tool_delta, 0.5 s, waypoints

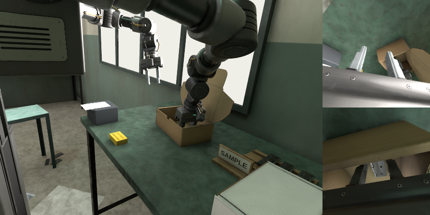R 124 354 710, -7 99 16, -90 0 -44, 41. L -29 201 990, 14 94 -31, 95 -22 -22, 44. Base. Camera 372, 2 33 95, 100 -6 0

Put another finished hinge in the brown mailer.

R492500451500500500501 L500500500 B500500500
